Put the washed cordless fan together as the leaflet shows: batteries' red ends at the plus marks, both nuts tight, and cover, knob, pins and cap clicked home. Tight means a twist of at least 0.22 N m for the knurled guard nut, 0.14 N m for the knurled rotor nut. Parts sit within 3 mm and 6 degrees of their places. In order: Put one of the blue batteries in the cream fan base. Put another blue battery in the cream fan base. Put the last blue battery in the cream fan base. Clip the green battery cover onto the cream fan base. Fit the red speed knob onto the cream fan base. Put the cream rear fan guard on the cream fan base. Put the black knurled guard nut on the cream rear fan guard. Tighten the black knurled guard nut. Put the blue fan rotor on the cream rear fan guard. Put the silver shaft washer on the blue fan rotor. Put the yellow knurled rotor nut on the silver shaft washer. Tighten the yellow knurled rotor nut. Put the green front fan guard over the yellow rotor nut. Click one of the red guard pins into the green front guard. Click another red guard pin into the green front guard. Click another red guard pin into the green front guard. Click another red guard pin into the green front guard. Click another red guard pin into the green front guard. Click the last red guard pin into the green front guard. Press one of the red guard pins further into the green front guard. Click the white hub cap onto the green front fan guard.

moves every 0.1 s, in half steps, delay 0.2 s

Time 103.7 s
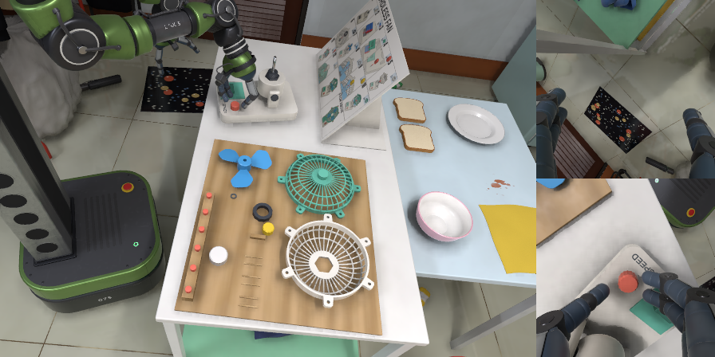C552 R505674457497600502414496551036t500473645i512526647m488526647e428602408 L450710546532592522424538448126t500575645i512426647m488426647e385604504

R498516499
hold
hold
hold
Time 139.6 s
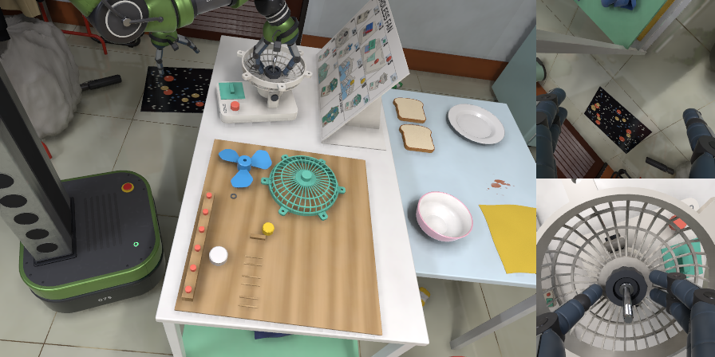C552 R529657473498600499401498490053t500465646i512534647m488535647e445595419 L450710546532592522424539448126t500575645i512426647m488426647e385604504

R501498498502476501500
hold
R498498499500496500500
hold
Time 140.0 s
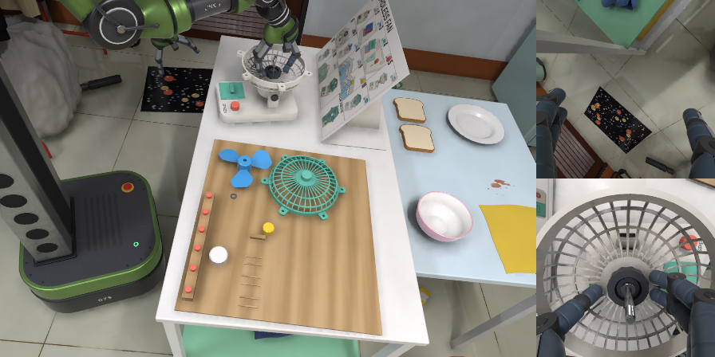C552 R530657473498600499405498470053t500465646i512534647m488535647e444595417 L450710546532592522424538448126t500575645i512426647m488426647e385604504

hold
hold
R499500497500506500500t500505500i500496500m500495500
R499500497500514500500i500495500m500494500
R497498497502534501500t500505500i500495500
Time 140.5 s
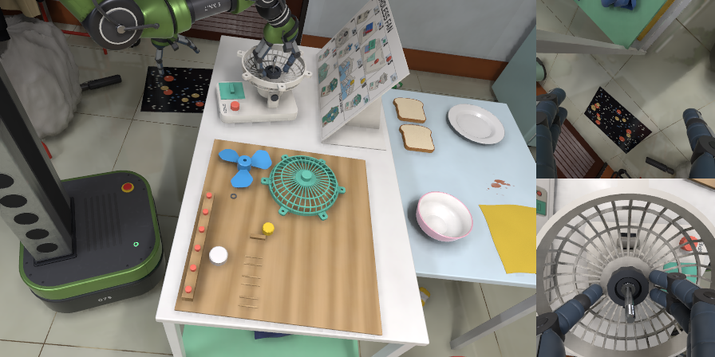C552 R530657474498600499405498470052t500465646i512534647m488535647e444595417 L450710546532592522424539448126t500575645i512426647m488426647e385604504

R497498497502554501500t500506499i500495499m500495499
R497500497502586501500t500510497i500492498m500491498
R495500496500614500500t500500499i500498500m500498500
R497498497501632498500t500499500m500499500
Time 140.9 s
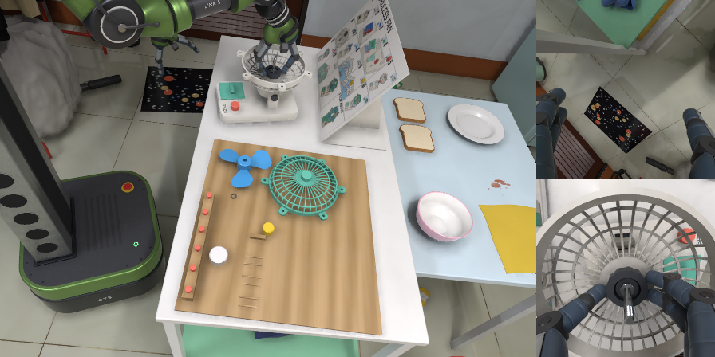C552 R529657473498600500400498491042t500471646i512529647m488529647e445595419 L450710546532592522424539448126t500575645i512426647m488426647e385604504

R497498497501638498500
R497498497501640498500
R497498497501640498500t500502500m500499499
R497498497503640499500
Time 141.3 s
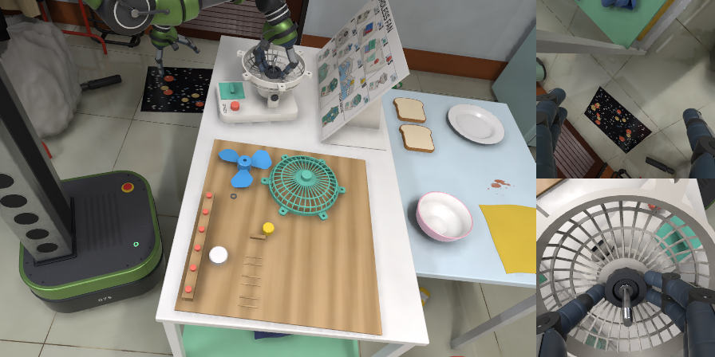C552 R529657473498600503421497562043t500469645i512529647m488529647e452589428 L450710546532592522424539448126t500575645i512426647m488426647e385604504

R497498497503638499500t500503500
R497496497504638501500
R497496497504638501500t500503500
R497496497506640502500
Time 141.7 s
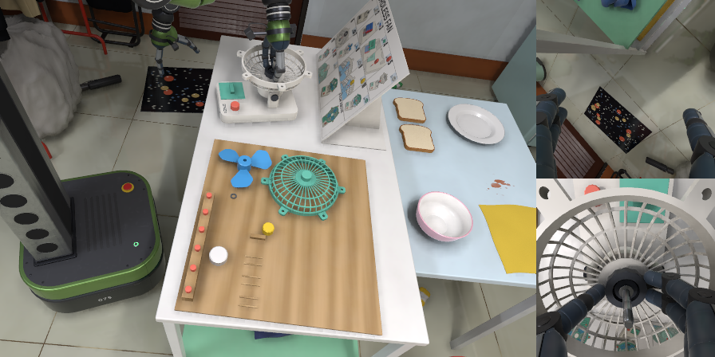C552 R529657473503600505492495600042t500469646i512529647m488529646e462578435 L450710546532592522424538448126t500575645i512426647m488426647e385604504

R497496497506640502500t500503500
R496496499505640504500t500503500
R496496499505638504500i500498499
R498496499504638506500t500503499m500498500
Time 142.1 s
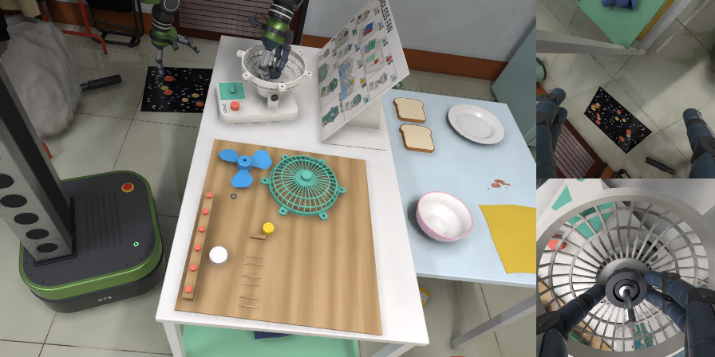C552 R529657473506600504567493574042t500470646i512529647m488529646e472569436 L450710546532592522424538448126t500575645i512426647m488426647e385604504

R498498499504638506500
R498498499504640506500t500503499
R499498497504640506500t500504499
R498498499504640506500m500498500
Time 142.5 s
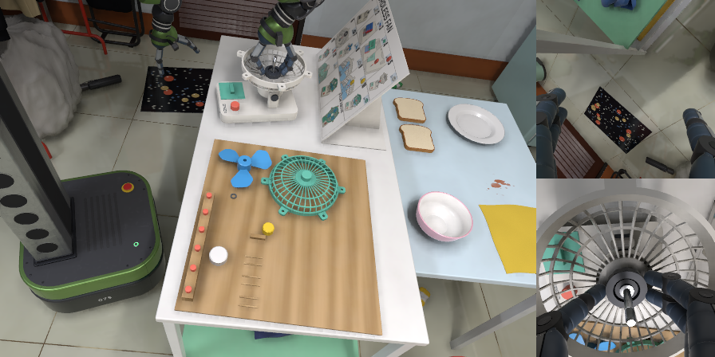C552 R529657474506600501600494501042t500470646i512529647m488529646e472573429 L450710546532592522424538448126t500575645i512426647m488426647e385604504

R498498499502640505500
R498498499502640505500
R499500497501640503500m500497500
R499500497501638503500i500497500
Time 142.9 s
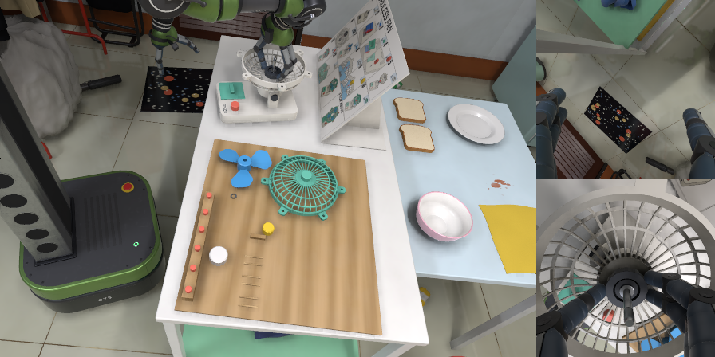C552 R529657474503600499568497427042t500470645i512529646m488529647e463585421 L450710546532592522424539448126t500575645i512426647m488426647e385604504

R499500497502638501500
R499500497503638499500t500505500
R499500497501636498500
R498498499501614498500t500505499
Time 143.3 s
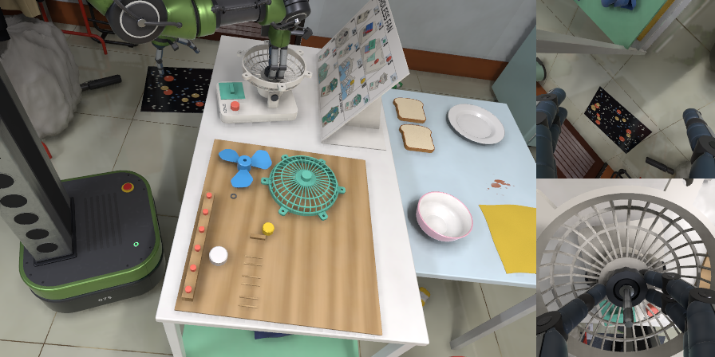C552 R529657474499600498494498400042t500470645i512529647m488529647e451593415 L450710546532592522424539448126t500575645i512426647m488426647e385604504

R498498499501588498500
R498498499501558498500
R499500497499536497500i500497499m500497499
hold
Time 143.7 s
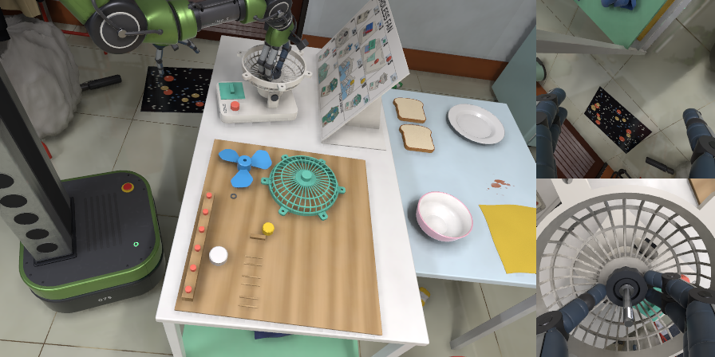C552 R529657474498600500435498424041t500470646i512529647m488529647e445596415 L450710546532592522424539448126t500575645i512426647m488426647e385604504

hold
hold
hold
Rt500500499i500501500m500501499
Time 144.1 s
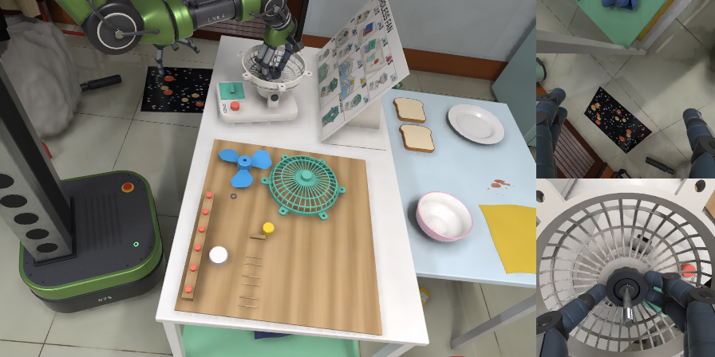C552 R529657474498600499427498432041t500470646i512529646m488529647e445596415 L450710546532592522424539448126t500575645i512426647m488426647e385604504

R498498499500496500500t500498499i500504500m500504499
R498496499500486500500t500497499i500505499m500505499
R498496499500472500500t500497500i500505500m500505500
R496496499500450500500t500496500i500503500
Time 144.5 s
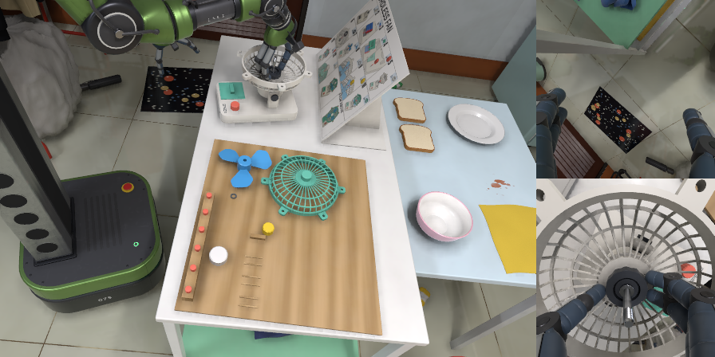C552 R529657474498600499429498430046t500468645i512532646m488532646e445596415 L450710546532592522424538448126t500575645i512426647m488426647e385604504

R496496499500428500500t500497501m500501501
R499496497500402500500
R498498499500382500500
R498498499503370499500
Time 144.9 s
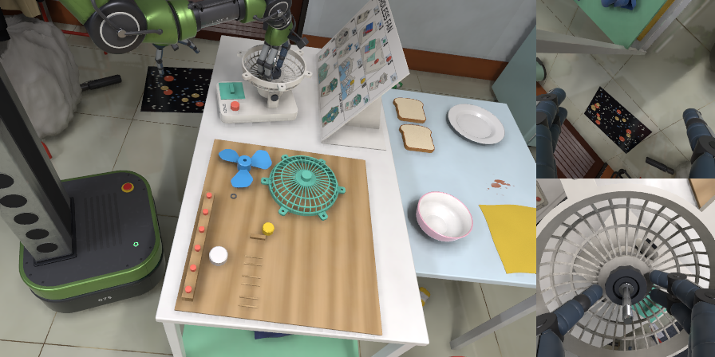C552 R529657474499600498459497409053t500465645i512534646m488535646e448595415 L450710546532592522424539448126t500575645i512426647m488426647e385604504

R498496499503366499500
R498496499503364499500
R496496499501364498500
R496496499501364498500
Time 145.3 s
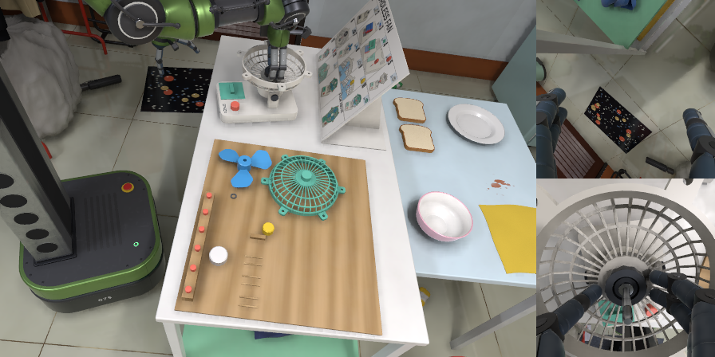C552 R529657473502600498535497406053t500464646i512534646m488534647e458589418 L450710546532592522424539448126t500575645i512426647m488426647e385604504

R494496498501364498500
R496496499499364497500
R495496496497364497500
R495496496497364497500
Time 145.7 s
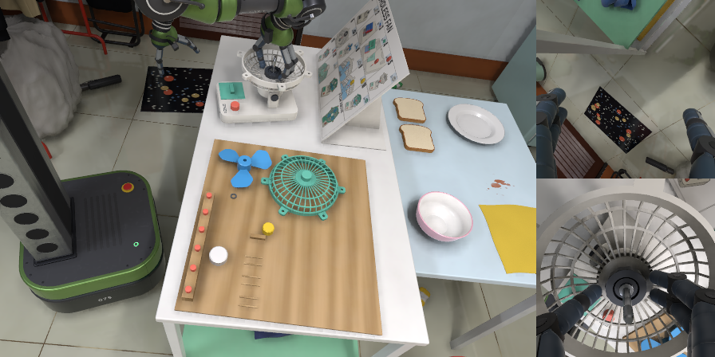C552 R529657473505600501592496460053t500464646i512534646m488534647e469578425 L450710546532592522424538448126t500575645i512426647m488426647e385604504

R495496496497364497500
R495496496495364496500
R497496497495364496500
R497496497492364497500
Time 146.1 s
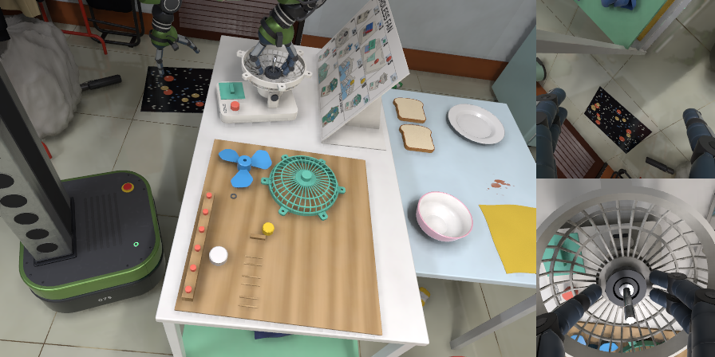C552 R529657473506600504592493538053t500464646i512534646m488534647e474569433 L450710546532592522424538448126t500575645i512426647m488426647e385604504

R499496496492364497500
R499498497492364497500
R499500496494364498500
R499498496494364498500
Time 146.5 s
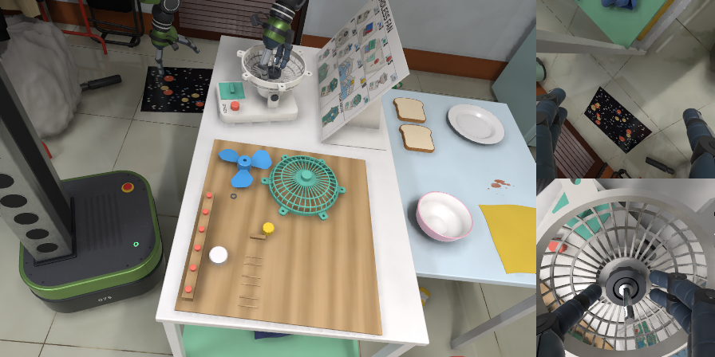C552 R529657473503600505537494593053t500464646i512534646m488534647e468572437 L450710546532592522424538448126t500575645i512426647m488426647e385604504

R499498496494364498500
R499498497496364499500
R501500498496364499500
R501500498498362499500
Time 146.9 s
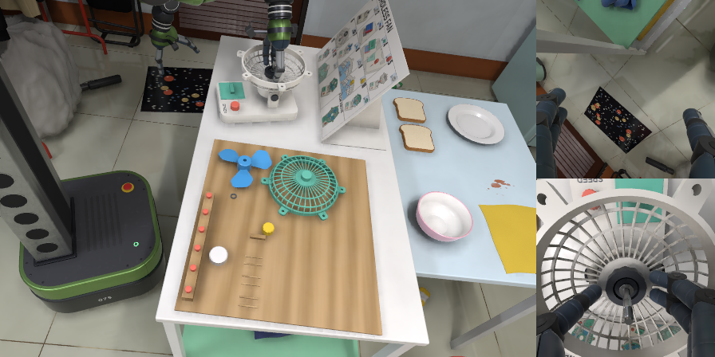C552 R529657473499600504459497591053t500464646i512534646m488534647e457583432 L450710546532592522424539448126t500575645i512426647m488426647e385604504

R501500498499362497500
R501500498501364498500
R501500498501368496500
R500500500503388497500
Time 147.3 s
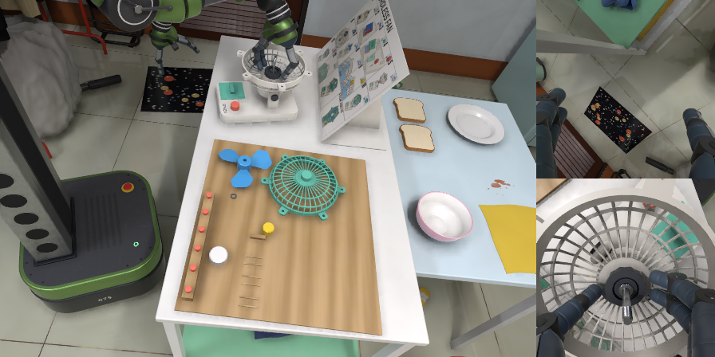C552 R529657473497600501406497533053t500464646i512534646m488534647e448592423 L450710546532592522424539448126t500575645i512426647m488426647e385604504

R501500498503414497500
R500500500503444499500
R501500498501466498500
hold
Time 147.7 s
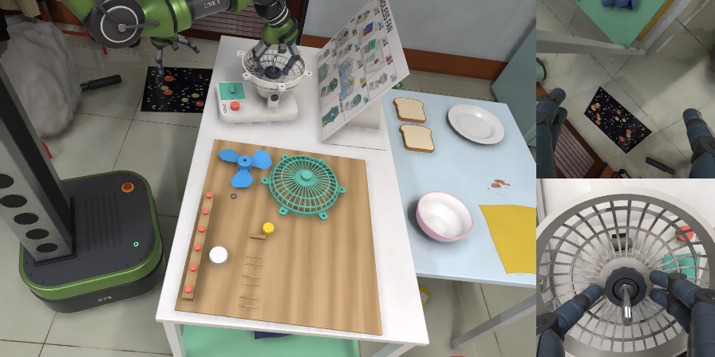C552 R529657473498600500403498477053t500464646i512534646m488534647e444595418 L450710546532592522424539448126t500575645i512426647m488426647e385604504

hold
R498498499
R498498499502500501500
hold
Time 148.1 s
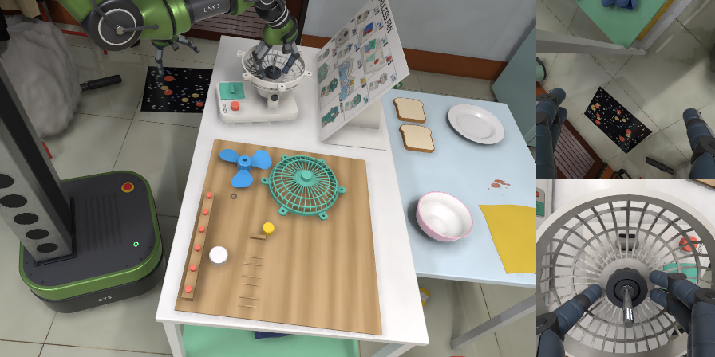C552 R529657473499600499405498470053t500464646i512534646m488534647e444596417 L450710546532592522424539448126t500575645i512426647m488426647e385604504

hold
hold
R498498499500506500500t500505500i500495500m500495500
R498498499500514500500
R499498497500532500500t500505500m500495500
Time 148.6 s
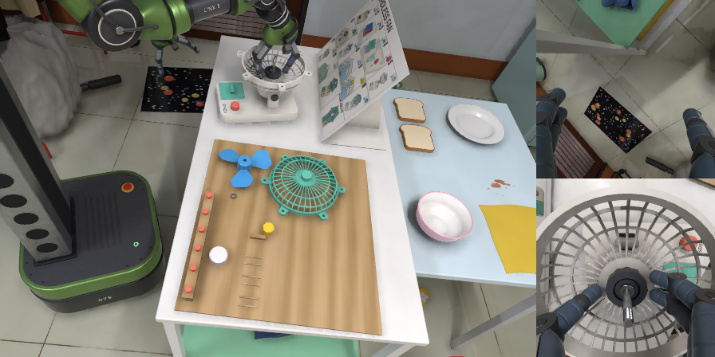C552 R529657473498600500405498470053t500464646i512534646m488534647e444596417 L450710546532592522424539448126t500575645i512426647m488426647e385604504

R499498497500554500500t500503499
R497500497500586500500t500509498i500494499m500493499
R497500497499612502500t500510497i500493498m500492498
R499498497498630499500t500509498i500494499
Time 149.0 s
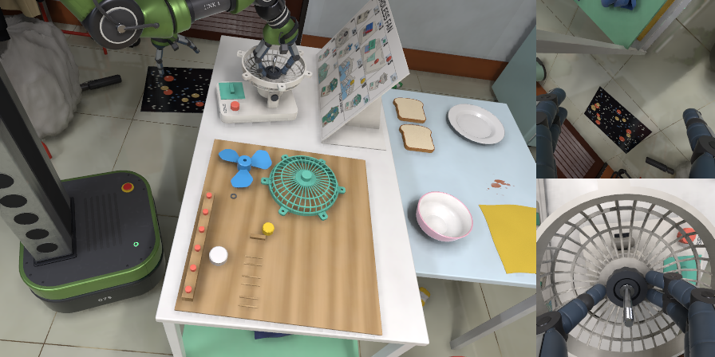C552 R529657473498600501400498491043t500470645i512530646m488530647e445595419 L450710546532592522424539448126t500575645i512426647m488426647e385604504

R497496497498638499500i500496500
R497496497499640497500t500507499i500497500m500494499
R496496499501640498500t500506499
R496496499503640499500t500505499i500498499m500496499
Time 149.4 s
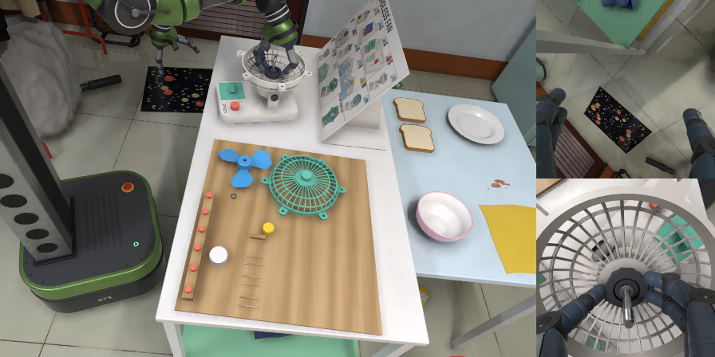C552 R529657473498600502421497562040t500471645i512528646m488529646e452588428 L450710546532592522424538448126t500575645i512426647m488426647e385604504

R496496499503640499500
R496496499504640499500t500504499i500499500
R496494499504638499500
R496494499506638502500t500505499i500498500
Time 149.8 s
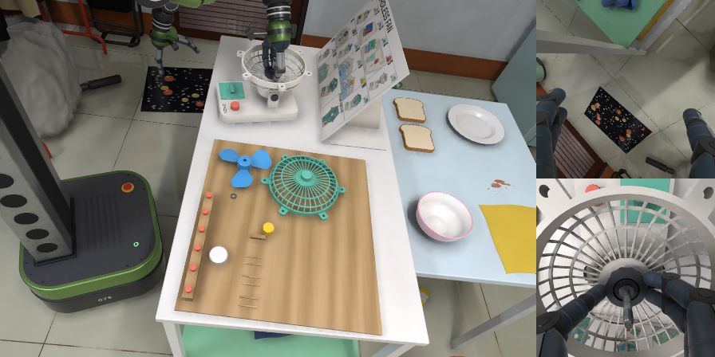C552 R529658473502600504492496600041t500471645i512528646m488529647e463577436 L450710546532592522424539448126t500575645i512426647m488426647e385604504

R496494499506640502500t500506499i500497499m500495499
R496496499507640505500
R496496499507640505500
R498496499507640505500
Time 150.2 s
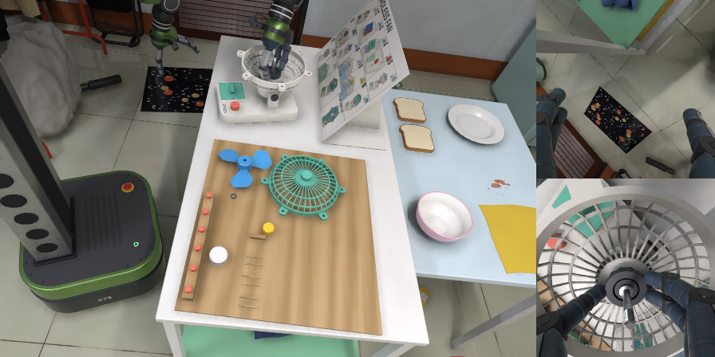C552 R529657473506600503567494574041t500471645i512528646m488529646e473568437 L450710546532592522424538448126t500575645i512426647m488426647e385604504

R497496501507640505500
R497496501504640506500
R498496499504640506500
R498498499502638505500
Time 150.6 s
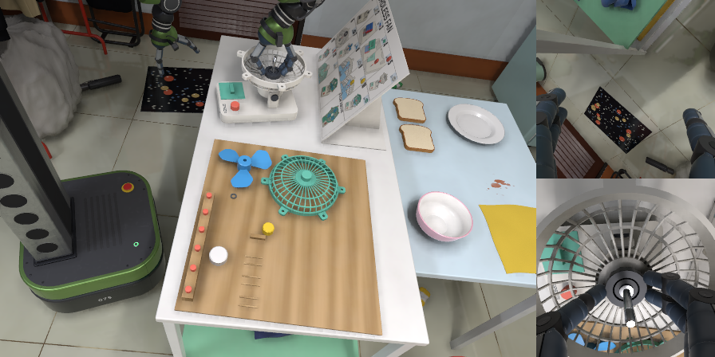C552 R529657474506600501600494501041t500471645i512528646m488529646e472573429 L450710546532592522424539448126t500575645i512426647m488426647e385604504

R498498499502638505500
R498498499501640504500
R500498500501640503500t500505499i500498500
R500498500502640501500
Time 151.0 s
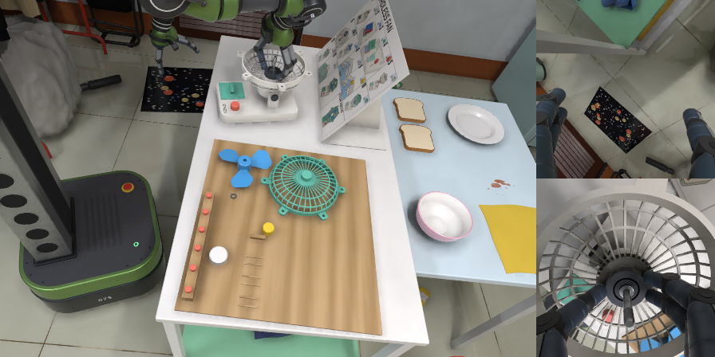C552 R529657474503600498569497428041t500471645i512528646m488529646e463584421 L450710546532592522424539448126t500575645i512426647m488426647e385604504

R498498499502638501500
R499498497503638499500
R499498497503636499500
R498496499503614499500t500504500
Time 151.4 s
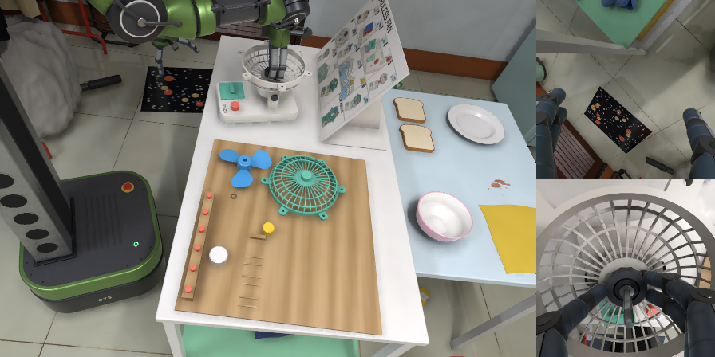C552 R529657474499600497493497400041t500471645i512528646m488529646e452593416 L450710546532592522424539448126t500575645i512426647m488426647e385604504

R498496499501588498500m500496500
R500496500501558498500i500499500m500496499
R498498499501536498500t500503499m500497499
Rt500502499i500499500
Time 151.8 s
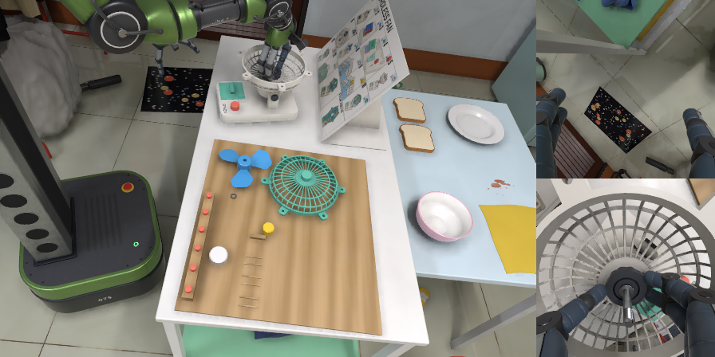C552 R529657474498600499435498424041t500471646i512528646m488529647e445596415 L450710546532592522424539448126t500575645i512426647m488426647e385604504

Rt500501500i500499500m500497500
R498498499498502499500t500501500
Rt500502500m500496500
Rm500497499
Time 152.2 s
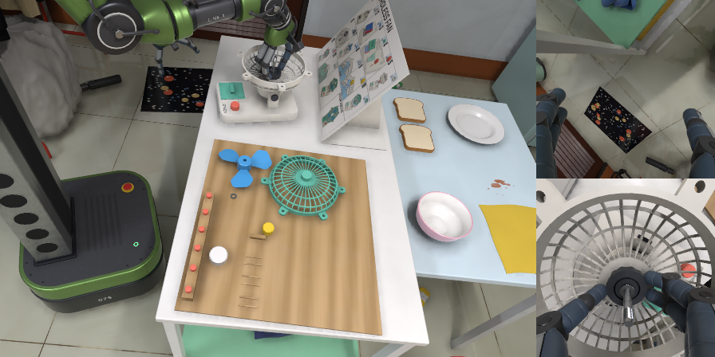C552 R529657474498600499427498432042t500470646i512529646m488530647e445596415 L450710546532592522424539448126t500575645i512426647m488426647e385604504

hold
Rt500501500i500499500m500499500
R498498499500498500500t500499500i500499500m500500501
R498498499500490500500t500498500i500502500m500501500
R498498499500480500500t500497500i500503500m500503500
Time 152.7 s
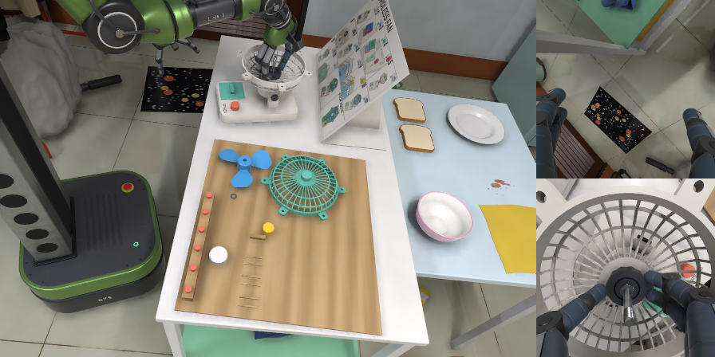C552 R529657474498600499427498432042t500470646i512529647m488530647e445596415 L450710546532592522424539448126t500575645i512426647m488426647e385604504

R498498499500462500500t500496500i500504500m500504500
R498496499500440500500t500495500i500504500m500504500
R496496499500414500500t500497500
R497496497502392501500
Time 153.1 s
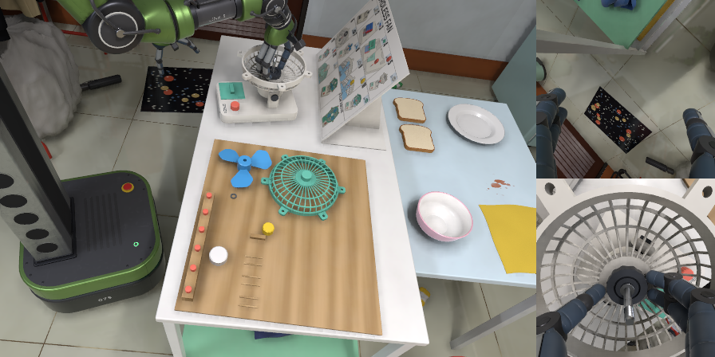C552 R529657474499600498437498422049t500467646i512532647m488533647e446595415 L450710546532592522424539448126t500575645i512426647m488426647e385604504

R498498499502374501500m500500499
R500496500502366501500
R497496501502364501500
R496496499502364501500
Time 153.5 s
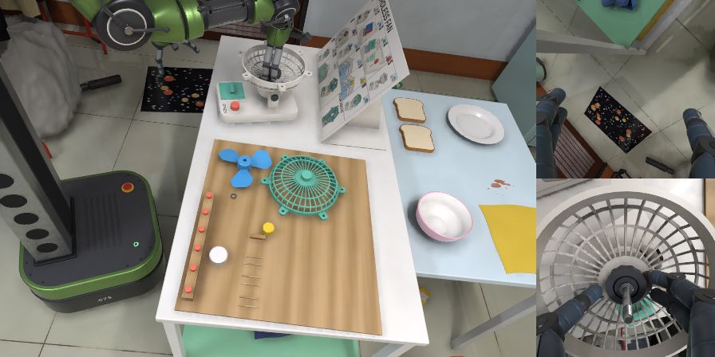C552 R529657474500600497496497400052t500465646i512534647m488535647e454591417 L450710546532592522424539448126t500575645i512426647m488426647e385604504

R496496499503364499500
R496496499501364498500
R494496498501364498500
R495496496499364497500
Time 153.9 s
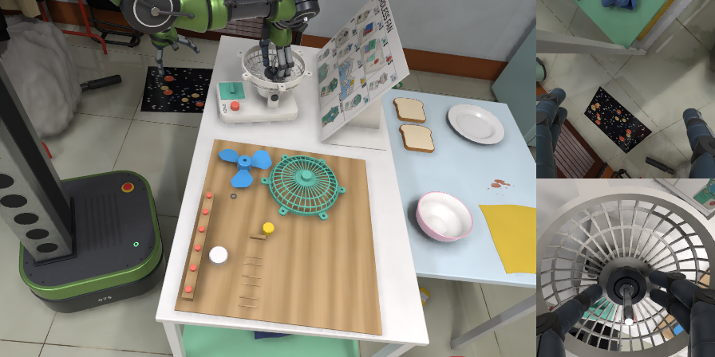C552 R529657474503600499569497428052t500465646i512534647m488534646e465582422 L450710546532592522424538448126t500575645i512426647m488426647e385604504

R495496496499364497500
R495496496497364497500
R495496496495364496500
R495496496495364496500
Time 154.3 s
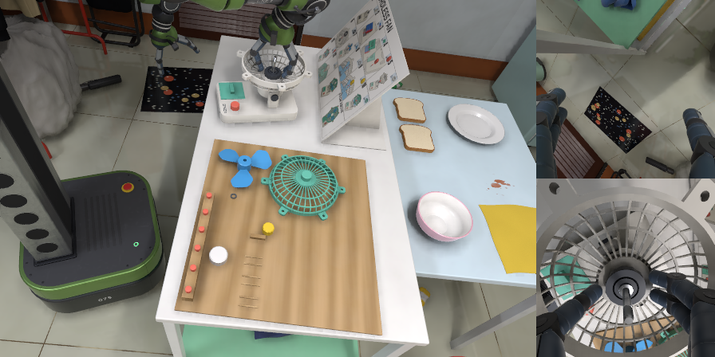C552 R529657474505600502600495499052t500465646i512534647m488534646e473571431 L450710546532592522424538448126t500575645i512426647m488426647e385604504

R497496497495364496500
R498496495494364498500
R498498495492364497500
R499498496494364498500
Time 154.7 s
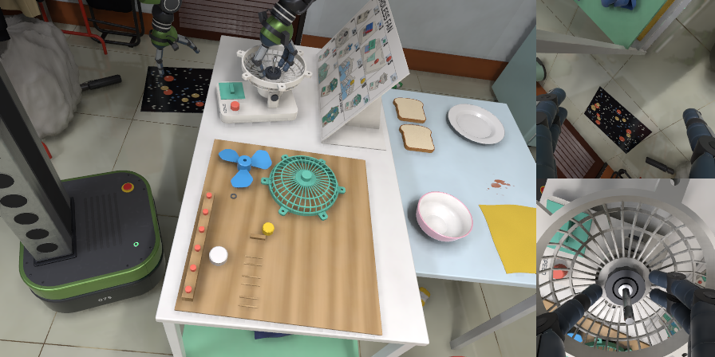C552 R529657473505600505570493571052t500465646i512534647m488534646e471569437 L450710546532592522424538448126t500575645i512426647m488426647e385604504

R499500497494364498500
R499498497494364498500
R501498498494364498500
R501498496496364499500
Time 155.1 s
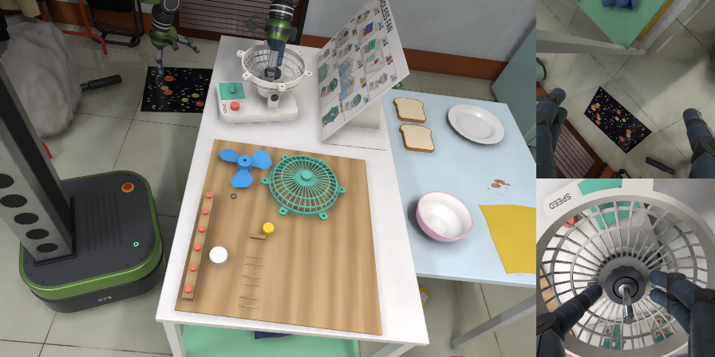C552 R529657473501600505497495600052t500465646i512534647m488534646e461579435 L450710546532592522424538448126t500575645i512426647m488426647e385604504

R501500498498364499500
R501500498498364499500
R501500498501364498500
R501500498501364498500
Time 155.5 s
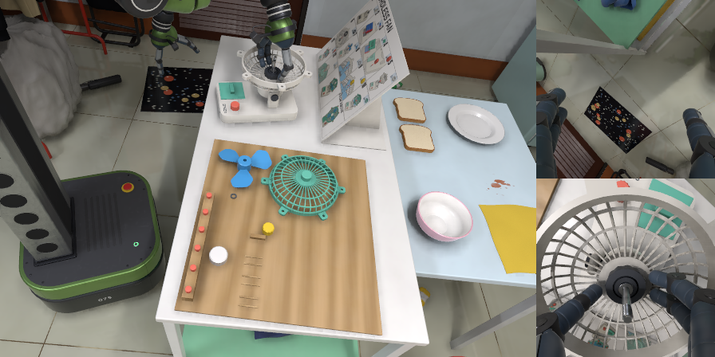C552 R529657473498600502426497567052t500465646i512534647m488534646e451589427 L450710546532592522424539448126t500575645i512426647m488426647e385604504

R501500498501376498500
R500500500501400496500
R500500500503430497500
R500500500503456499500
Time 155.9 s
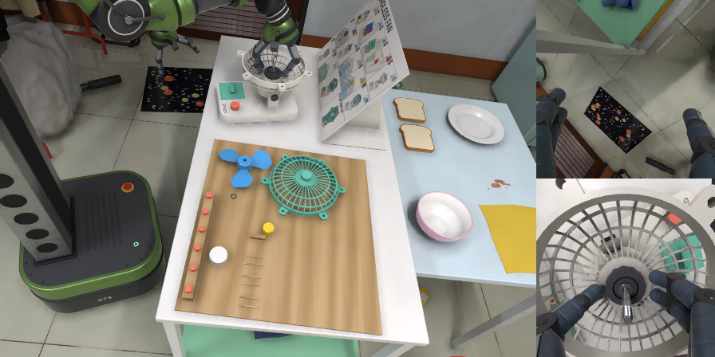C552 R529657473497600499400497497052t500465646i512534647m488534646e445595419 L450710546532592522424539448126t500575645i512426647m488426647e385604504

R501500498502476501500
R499500497
hold
hold
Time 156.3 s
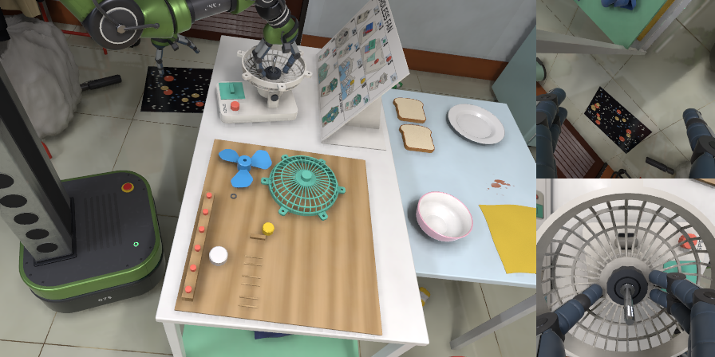C552 R530657474498600499404498471052t500465646i512534647m488534646e444595417 L450710546532592522424538448126t500575645i512426647m488426647e385604504

hold
R498498499501504498500t500505500i500495500m500495500
R498498499501512498500
R498498499500530500500t500505500i500495500m500495500
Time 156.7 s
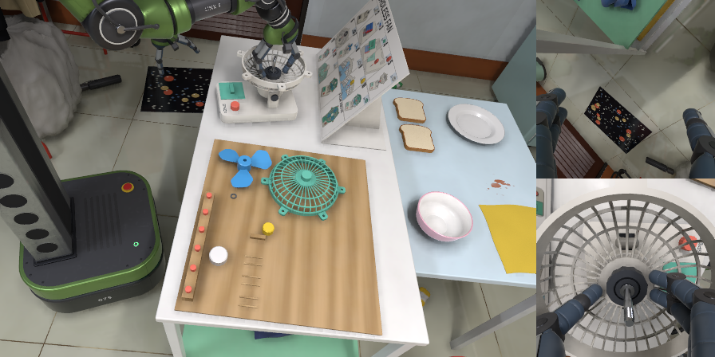C552 R529657473498600500404498471051t500466646i512533647m488534646e444596417 L450710546532592522424539448126t500575645i512426647m488426647e385604504

R497498497500552500500t500503499i500498500m500498500
R497500497500582500500t500508498i500495499m500495499
R497500497500608500500i500495499
R497498497501626498500i500495499m500496499
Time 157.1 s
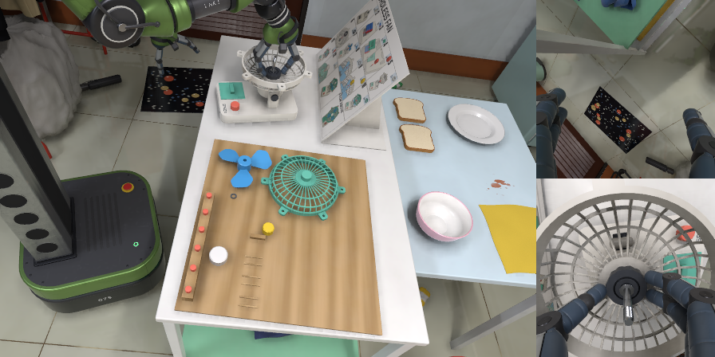C552 R529657473498600500400498497041t500470645i512529647m488529646e445595419 L450710546532592522424539448126t500575645i512426647m488426647e385604504

R497498497501632498500m500497500
R497498497501634498500t500506499i500497499
R497498497501634498500t500505499m500498500
R494498498503634499500
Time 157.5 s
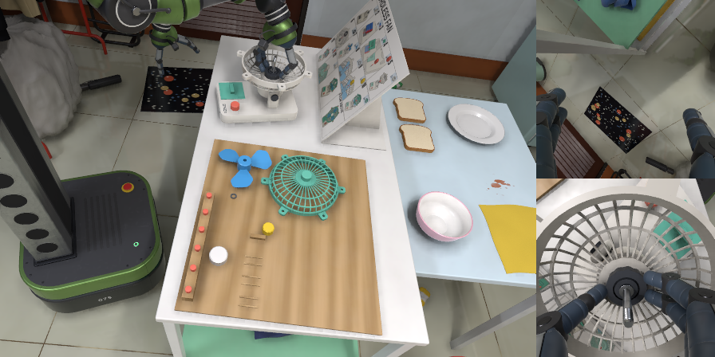C552 R529657473499600503425497566040t500471645i512528646m488528646e451589427 L450710546532592522424539448126t500575645i512426647m488426647e385604504

R494496498503634499500t500504500i500498500
R494496498504632501500m500499500
R494496498506632502500
R496496499506632502500t500504499
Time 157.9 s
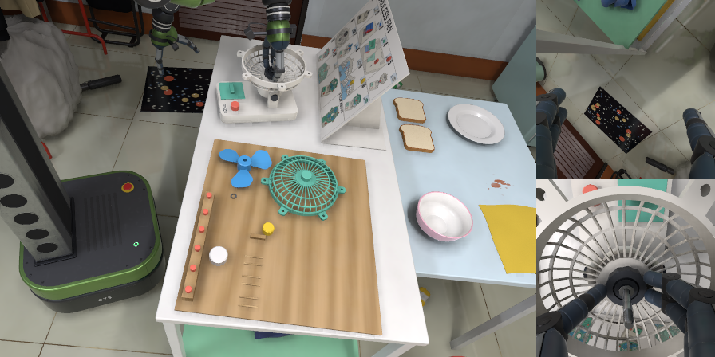C552 R529657473503600504494496600041t500470646i512528646m488528646e461579435 L450710546532592522424538448126t500575645i512426647m488426647e385604504

R496496499506634502500t500503499i500499500
R496496499505634504500m500499500
R496496499505634504500t500502500m500500499
R496496499505632504500
